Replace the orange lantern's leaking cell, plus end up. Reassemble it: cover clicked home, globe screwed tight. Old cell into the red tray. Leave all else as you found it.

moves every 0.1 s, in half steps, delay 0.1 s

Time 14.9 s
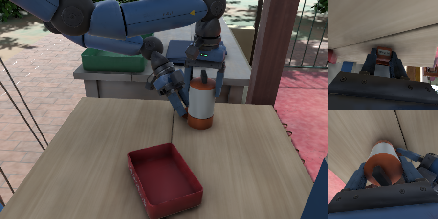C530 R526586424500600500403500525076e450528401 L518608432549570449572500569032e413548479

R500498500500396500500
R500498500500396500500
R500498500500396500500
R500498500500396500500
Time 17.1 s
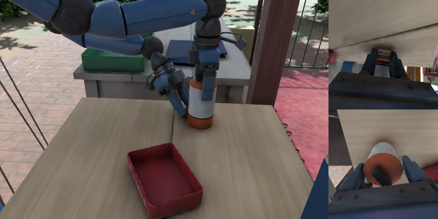C530 R527586424500600500507500400089e450527401 L518608432549571449572500569032e413548479

R498500500500586500500
R500498500500600500500
R500498500500604500500
R500498500500604500500
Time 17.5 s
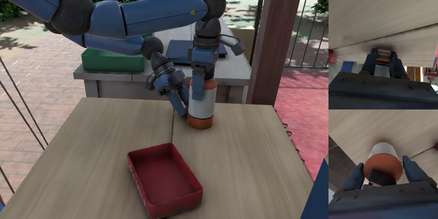C530 R527586424500600500450500413089e450528401 L518608432549571449572500569032e413548479

R498500500500604500500
R500500500500604500500
R500500500500604500500
R500498500500604500500
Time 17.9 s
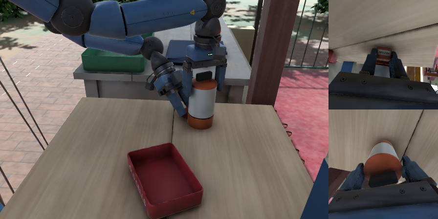C530 R527586424500600500403500474089e450528401 L518608432549571449572500569032e413548479

R498500500500604500500
R500500500500604500500
R500500500500604500500
R500498500500604500500
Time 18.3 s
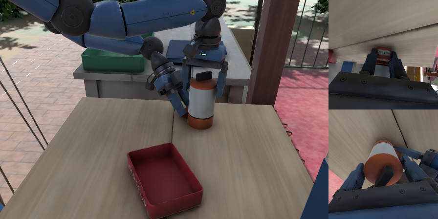C530 R526586424500600500414500551089e450527401 L518608432549571449572500569032e413548479

R498500500502604500500
R500500500502604500500
R500500500500604500500
R500498500500604500500
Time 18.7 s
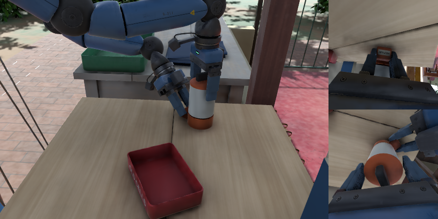C530 R526586424500600500476500597089e450528401 L518608432549571449572500569032e413548479

R498498500500606500500
R500498500500604500500
R500500500500604500500
R500500500500604500500
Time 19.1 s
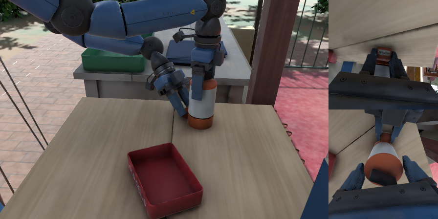C530 R526586424500600500552500585089e450528401 L518608432549571449572500569032e413548479

R500500500500604500500
R500498500500604500500
R500500500500604500500
R500500500500604500500
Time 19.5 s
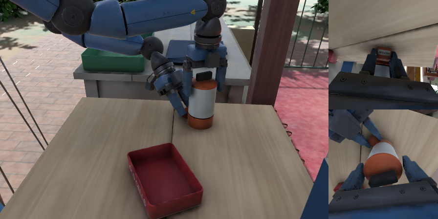C530 R527586424500600500597500523089e450527401 L518608432549571449572500569032e413548479

R498500500500604500500
R498500500500604500500
R500500500500604500500
R500498500500592498500
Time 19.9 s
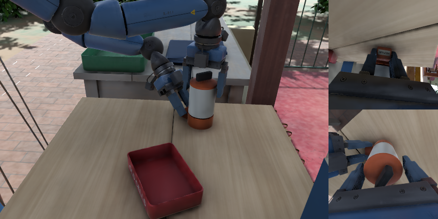C530 R526586424500600500585500447089e450527401 L518608432549571449572500569032e413548479

R500498500500570498500
R498500500500542500500
R500500500500518500500
hold
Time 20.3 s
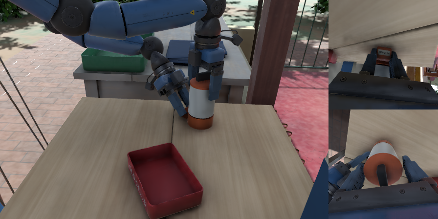C530 R526586424500600500545500411089e450528401 L518608432549571449572500569032e413548479

hold
hold
R500498502500500500479
hold
hold
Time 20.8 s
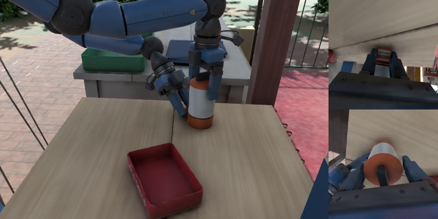C530 R527586424500600500544500410089e450528401 L518608432549571449572500569032e413548479

hold
hold
hold
R498500500500486500500
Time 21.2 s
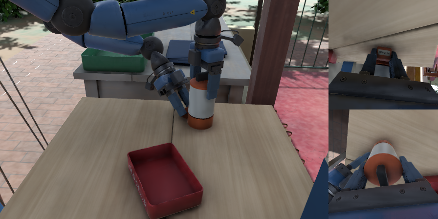C530 R527586424500600500544500410076e450527401 L518608432549571449572500569032e413548479

R498500500500464500500
R500500500500440500500
R500500500500416500500
R500498500500402500500
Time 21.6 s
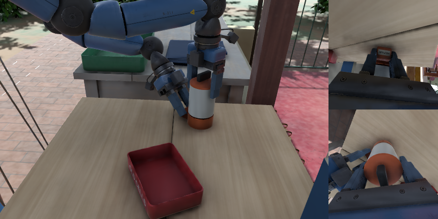C530 R527586424500600500571500430076e450528401 L518608432549571449572500569032e413548479

R500498500500396500500
R500498500500396500490
R500498500500396500500
R500498500500396500500
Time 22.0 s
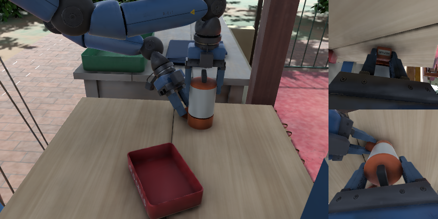C530 R526586424500600500600500501075e450528401 L518608432549571449572500569032e413548479

R500498500500396500500
R500498498500396500500
R500498500500396500500
R500498500500396500500
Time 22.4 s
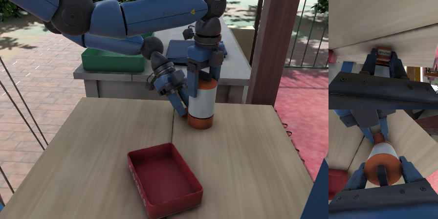C530 R526586424500600500570500572075e450527401 L518608432549571449572500569032e413548479

R500498500500394500500
R500498500500394500500
R500498500500396498500
R500498500500396498500
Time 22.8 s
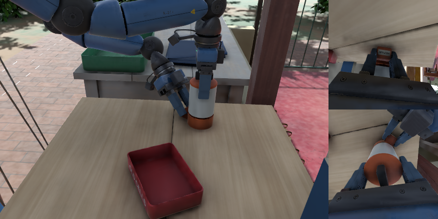C530 R526586424500600500497500600075e450527401 L518608432549571449572500569032e413548479

R502498500500396500500
R502500500500396500500
R500498500500396498500
R500498500500396498500
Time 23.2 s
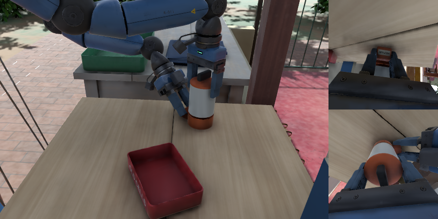C530 R526585424500600500427500568075e450527401 L518608432549571449572500569032e414548478

R500498500500396500500
R500498500500396500500
R500498502500396500500
R500498502500396500500
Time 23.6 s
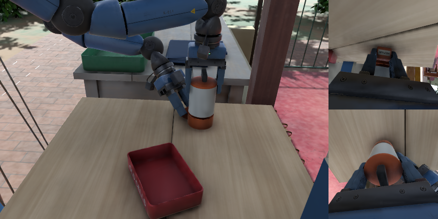C530 R527585424500600500400500496075e450527401 L518608432549571449572500569032e413548479

R500498500500394500500
R500498500502394500500
R498498500502396500500
R498498502500398500500
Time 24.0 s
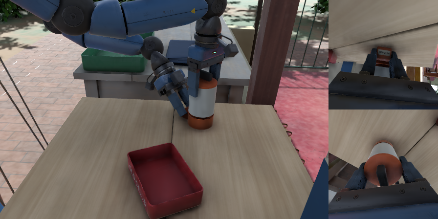C530 R527585424500600500433500426075e450527401 L518608432549571449572500569032e413548479

R498496502500398500500
R500494500500408500500
R500492500500430500500
R500492500500456500500
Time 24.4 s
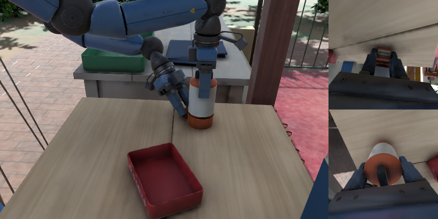C530 R527585424500600500498500400075e450528401 L518608432549570449572500569032e413548479

hold
hold
R498494500502500502500
hold
hold
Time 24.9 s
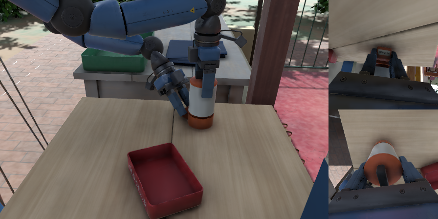C530 R527585424501600500511500401075e449528401 L518608432549570449572500569032e413548479

R500496500500500500513
hold
hold
hold
